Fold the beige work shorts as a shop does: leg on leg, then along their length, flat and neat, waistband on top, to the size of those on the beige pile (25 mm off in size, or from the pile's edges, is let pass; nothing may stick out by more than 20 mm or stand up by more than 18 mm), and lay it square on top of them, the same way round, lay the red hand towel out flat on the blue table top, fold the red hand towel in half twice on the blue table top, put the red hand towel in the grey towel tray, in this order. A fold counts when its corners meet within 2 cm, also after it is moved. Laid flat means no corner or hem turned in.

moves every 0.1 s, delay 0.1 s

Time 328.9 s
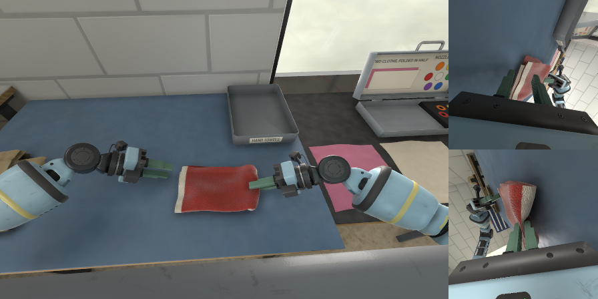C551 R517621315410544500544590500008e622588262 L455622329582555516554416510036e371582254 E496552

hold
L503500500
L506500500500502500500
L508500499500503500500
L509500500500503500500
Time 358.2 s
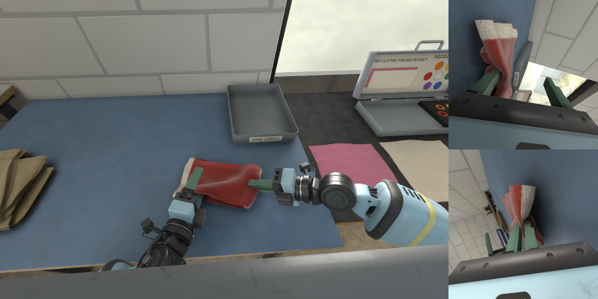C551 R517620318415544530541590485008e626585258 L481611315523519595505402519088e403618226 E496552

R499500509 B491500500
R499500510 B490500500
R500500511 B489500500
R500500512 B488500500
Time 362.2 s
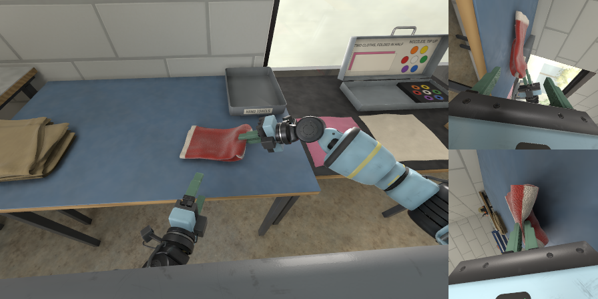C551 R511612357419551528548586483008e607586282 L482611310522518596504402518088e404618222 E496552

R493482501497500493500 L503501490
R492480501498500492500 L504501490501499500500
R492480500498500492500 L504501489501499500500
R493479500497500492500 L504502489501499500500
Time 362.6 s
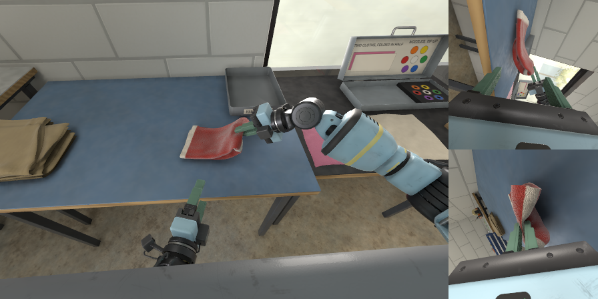C551 R508604357425560526557580481008e605580288 L483611306521517596503401517085e406619218 E496552

R493478500497500492500 L504501490501499500496
R492477499497501491500 L504501490501499500500
R491476498496501489500e487475519 L505501489501498500500
R490474498496501488500e484472520 L505502489502498499500
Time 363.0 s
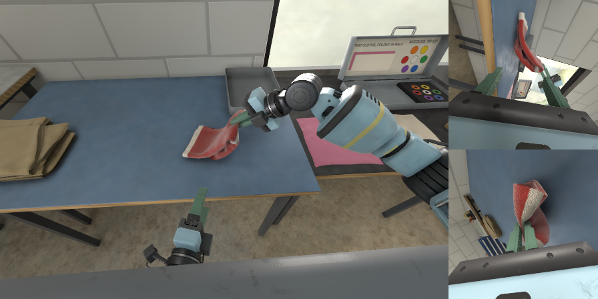C551 R505595356433570524566571477008e601573294 L485612301519515597503401515081e408619214 E496552

R490474498495502488500 L505502490502499499496
R490474498495503488500 L505502490501499500500
R491474497495504487500 L505503490501498500500e506502495
R493476496495504488500 L506503491502498500500e505502499
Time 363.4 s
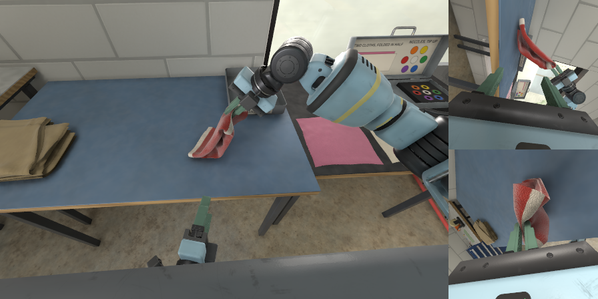C551 R501584355447582521577557470008e593562303 L487613297517513598502401513077e410620209 E496552

R494480496496504490500 L506503492502498500500e503501502
R497487498498503494500 Le499500509
L502501499500500500497e495500515
Le493500518
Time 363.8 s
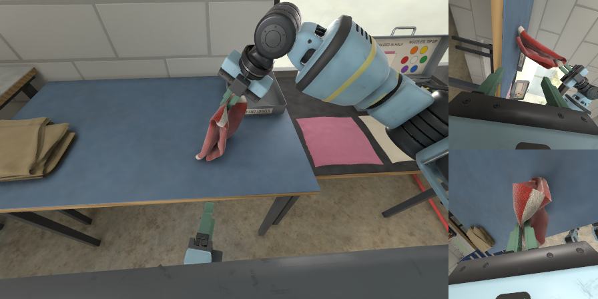C551 R499577354459589519581546464008e586552308 L489614294515511598502401511077e411620210 E496552

R500497500499501499500 L501500499
R499491498497504496500 L503502495501499500500
R500486497496507494500 L506503492501498500495
R501486496496510494500 L507504492502497500500e509502498
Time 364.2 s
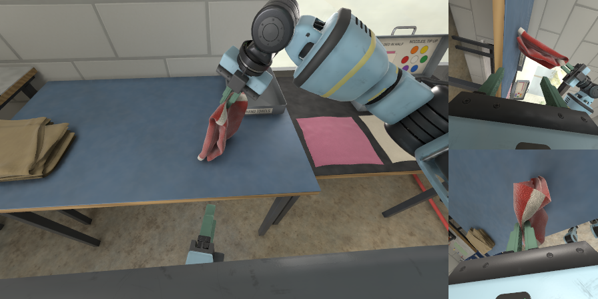C551 R499574354462591518581542460008e584551308 L490614293514511598502401510069e410620214 E496552

R502487495496512495500 L507504494502498500497e507502503
R502488495495514496500 L507504495502498500500e506502505
R502489495495516497500 L506503494501498499500e506502505
R502489495496517498500 L506503494501498499500e505502506
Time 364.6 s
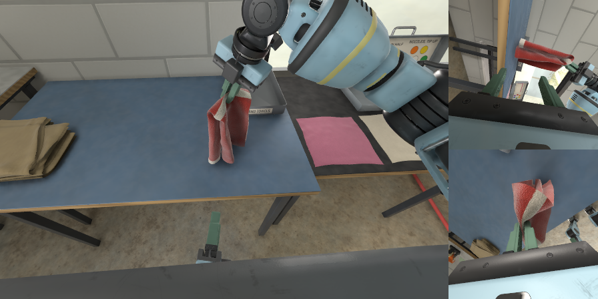C551 R500569352472594519575534443007e580545310 L493616290510508599501400508066e414621214 E496552

R502491494496517498500 L504503496e504502506
R502492495496517499500
R501495495496516499500 L501500500500500500497
R500497496497515500500 L500500500
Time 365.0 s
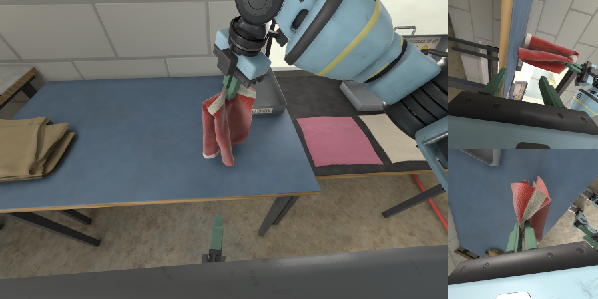C551 R501565349479596519559528424007e578541310 L494617289509507599500400507066e415622216 E496552

R500498496498514501500
R500498496498514501500
R501499496498513501500e500496500
R500499497498512501500
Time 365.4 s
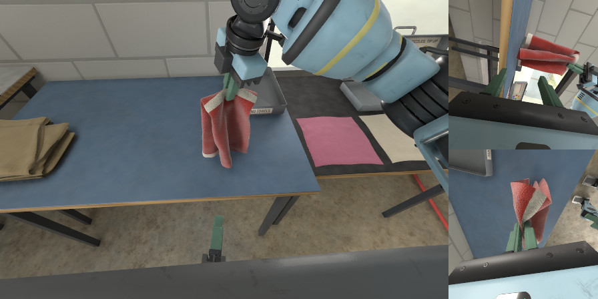C551 R501565347483596520540526412007e577540310 L494617289509507599500400507063e415622216 E496552

R501499497499512501500
R500500497499512501500
R500500497499512501500
R500500497498511501500
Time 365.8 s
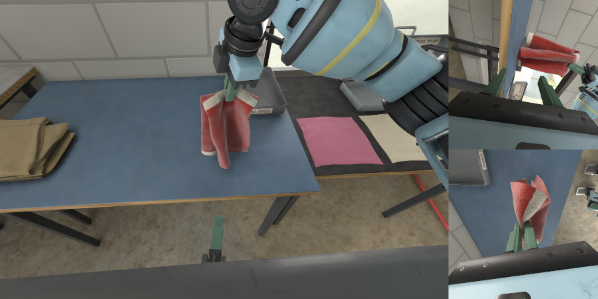C551 R501564346485596522526525407007e577540310 L494617289509507599500400507063e415622216 E496552

R500500497499510501500
R500500498499510501500
R500499498499510501500
R501499498499509501500
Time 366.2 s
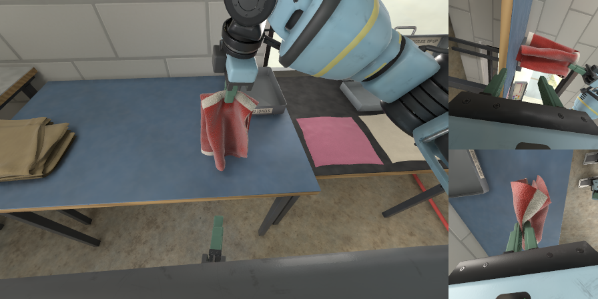C551 R501564345487597522509523403007e576540311 L494617289509507599500400507063e415622216 E496552

R500500499500507501500
R500500500
hold
hold
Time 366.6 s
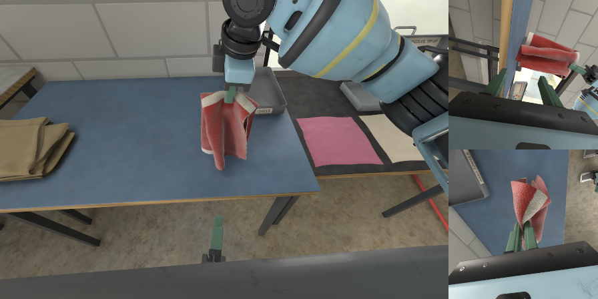C551 R501564345487597523503523403007e576540311 L494617289509507599500400507063e415622216 E496552

hold
hold
hold
hold
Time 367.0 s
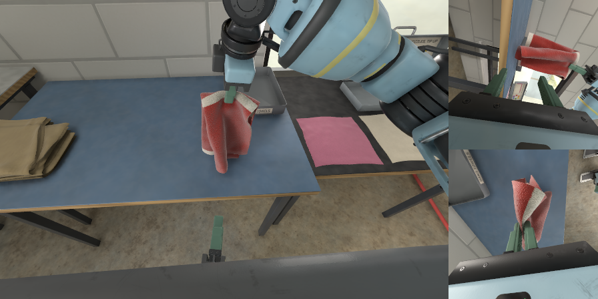C551 R501564345487597523504523403007e576540311 L494617289509507599500400507063e415622216 E496552

hold
hold
hold
hold
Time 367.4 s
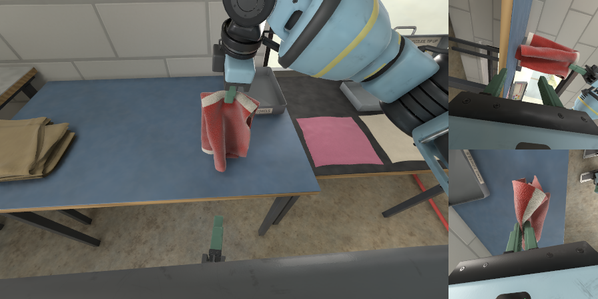C551 R501564345487597523504523403007e576540311 L494617289509507599500400507063e415622216 E496552

hold
hold
hold
hold
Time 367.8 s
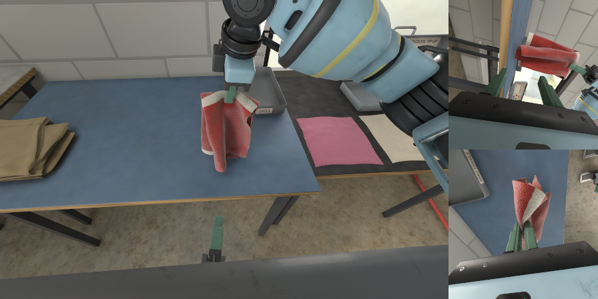C551 R501564345487597523504523403007e576540311 L494617289509507599500400507063e415622216 E496552

hold
hold
hold
hold
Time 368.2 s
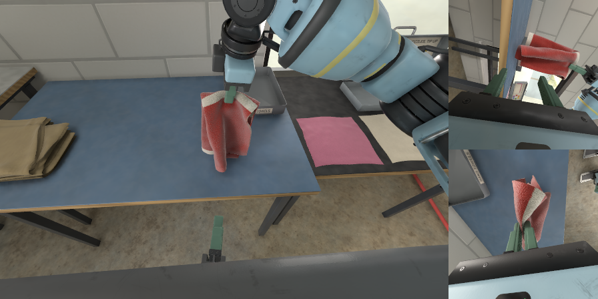C551 R501564345487597523504523403007e576540311 L494617289509507599500400507063e415622216 E496552

hold
hold
hold
hold
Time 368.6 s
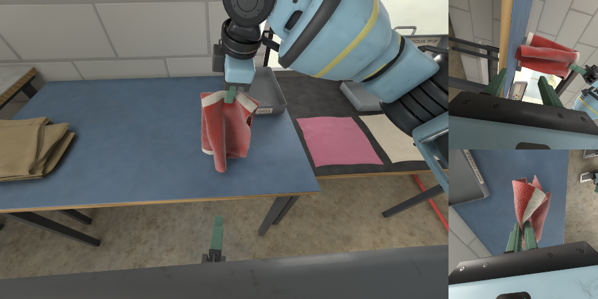C551 R501564345487597523504523403007e576540311 L494617289509507599500400507063e415622216 E496552

hold
hold
hold
hold
hold
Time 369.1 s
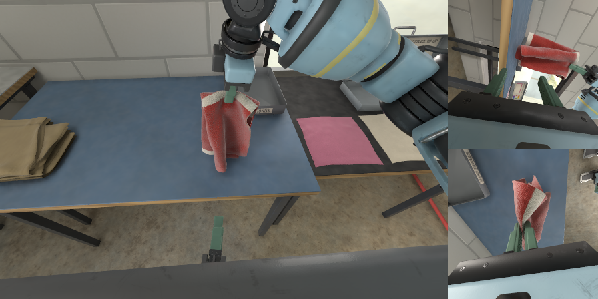C551 R501564345487597523504523403007e576540311 L494617289509507599500400507063e415622216 E496552

hold
hold
L500499501
R500498500 L497494503500501499500
R500496500 L494489506500502497500
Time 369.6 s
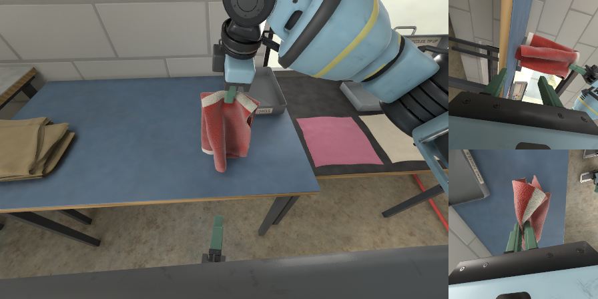C551 R501564345487597523504523403007e576540311 L494616289510507599500400507063e415622217 E496552

R500495500 L492486508500502496500
R500495500 L491485508500502495497
R500494500 L490484509500503494500
R500493500 L491484509500504494500
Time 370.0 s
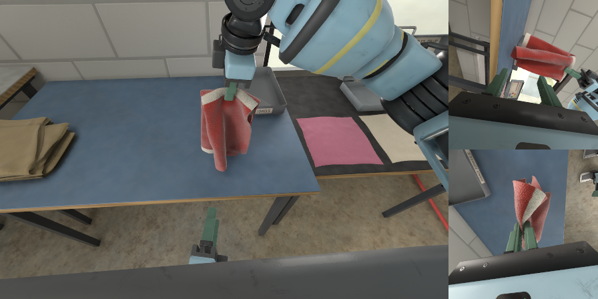C551 R501562345487597523504523403007e576539311 L491610292513507599494400507060e411621218 E496552

R500492500e502491499 L490484510500504494500
R500492500e502488499 L490484510500504493500
R500492500e501490499 L490484511499504493500
R500493500 L490485511499505493500
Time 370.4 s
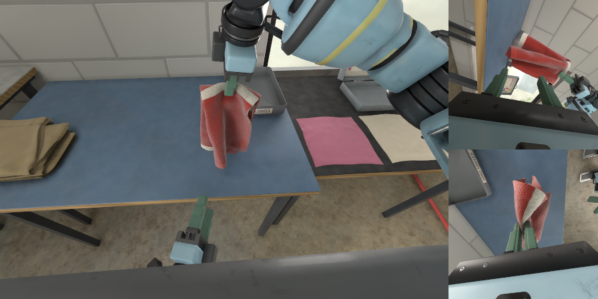C551 R501559345487597523504523403007e576535310 L486603297520505598483402509060e403618223 E496552

R500491500 L490486511499505492500
R500491500 L489487511499505491497
R500491500 L489486512498506491500
R500491500e500490499 L489487512498507491500e476486515
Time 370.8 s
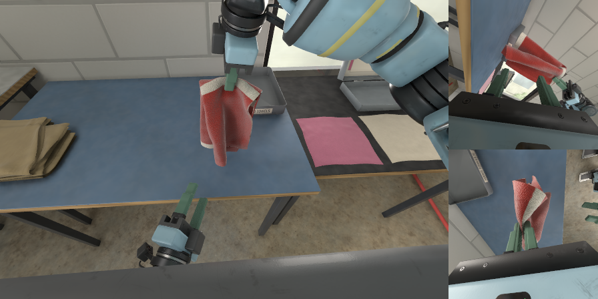C551 R501556345487597523504523403007e575534310 L482598302528504596473404512057e397615226 E496552

R500491500e500489499 L489489513498507491500e475484513
R500491500e500492499 L488491513497507491500e476482510
R500491500 L488492513497507490500e476480507
R500493500 L488493513496508490497
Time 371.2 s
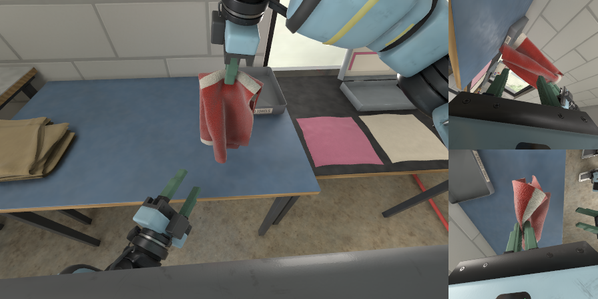C551 R501551345487597523504523403007e575529310 L477593308539503592461410520057e384606232 E496552

R500493500 L487494513496509489500
R500493500e499491499 L486494513495509489500
R500493500e502491498 L485494513495510489500
R500494500 L485493513494511489500
